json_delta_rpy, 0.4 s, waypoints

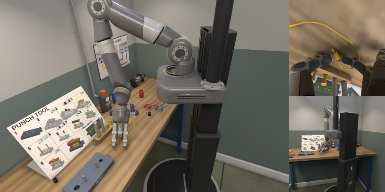R 397 43 17, 19 3 -98, -18 98 0, 27, tips 0 -26 158, 30 123 158, 0 24 160, -30 123 158. Base. Camera 142 784 693, 11 -86 -50, -99 -9 -6

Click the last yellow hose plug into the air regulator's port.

{"arm": {"position": {"x": -0.1, "y": 0.1, "z": -15.6}, "rotation": {"roll": 0.0, "pitch": -0.1, "yaw": -0.1}, "grip": 0.17, "thumb": {"thumb_x": 0.0, "thumb_y": 0.0, "thumb_z": 0.1}, "index": {"index_x": 0.0, "index_y": 1.9, "index_z": -1.9}, "middle": {"middle_x": 0.0, "middle_y": -0.9, "middle_z": -0.4}, "ring": {"ring_x": 0.0, "ring_y": 1.3, "ring_z": -1.5}}, "base": {"forward": 0.5, "left": 0.0, "turn_left": 0.1}}
